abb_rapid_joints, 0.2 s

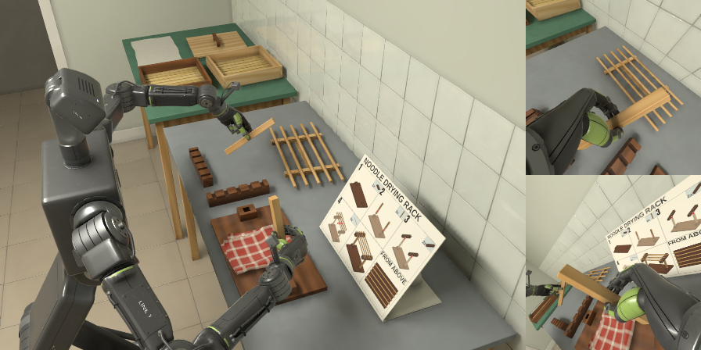R joints 25 55 -34 102 120 -30 17, 495 -145 210, -6 97 -24, 100 7 1, 19, tips 15 28 124, 24 61 126, 6 63 126, -10 42 58, -21 41 53. L joints 78 71 -81 90 69 -56 105, 578 412 189, 38 -54 -75, -45 -82 36, 19, tips 15 -28 125, 24 -62 125, 6 -62 126, -10 -43 58, -22 -41 53. Torso joints 444. Base. Camera 132 -1129 1166, 25 77 -59, 94 -33 -3
T_ROB_R: MoveAbsJ [25.4,55.0,-33.7,102.4,120.5,-30.0,17.3], vmax, fine, tool0;
T_ROB_R: g_MoveTo 18.7;
T_ROB_R: Set_thumb [15.0,28.4,124.5];
T_ROB_R: Set_index [23.9,61.3,125.8];
T_ROB_R: Set_middle [6.0,63.0,125.5];
T_ROB_R: Set_ring [-10.1,42.3,58.4];
T_ROB_R: Set_little [-21.4,40.8,53.1];
T_ROB_L: MoveAbsJ [78.3,70.9,-81.5,90.5,68.9,-56.3,104.7], vmax, fine, tool0;
T_ROB_L: g_MoveTo 18.6;
T_ROB_L: Set_thumb [14.6,-28.2,124.6];
T_ROB_L: Set_index [23.7,-61.7,125.1];
T_ROB_L: Set_middle [6.5,-62.1,125.5];
T_ROB_L: Set_ring [-9.8,-42.5,58.0];
T_ROB_L: Set_little [-21.8,-40.9,52.6];
Set_torso [444.2];
Set_base [0.0,0.0,0.0];

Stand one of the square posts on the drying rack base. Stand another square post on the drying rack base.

T_ROB_R: MoveAbsJ [16.1,50.7,-24.5,98.3,130.7,-34.1,8.1], vmax, fine, tool0;
T_ROB_R: g_MoveTo 3.4;
T_ROB_R: Set_thumb [16.5,34.7,123.3];
T_ROB_R: Set_index [23.0,56.2,124.1];
T_ROB_R: Set_middle [5.7,61.5,124.9];
T_ROB_R: Set_ring [-10.3,42.1,57.5];
T_ROB_R: Set_little [-20.9,40.8,53.3];
T_ROB_L: MoveAbsJ [75.8,72.2,-80.3,92.1,73.5,-46.6,100.2], vmax, fine, tool0;
T_ROB_L: g_MoveTo 3.1;
T_ROB_L: Set_thumb [14.6,-34.6,123.1];
T_ROB_L: Set_index [23.4,-59.1,124.3];
T_ROB_L: Set_middle [6.1,-58.6,124.3];
T_ROB_L: Set_ring [-9.8,-42.6,58.0];
T_ROB_L: Set_little [-21.8,-40.9,52.2];
Set_base [0.0,0.1,0.0];
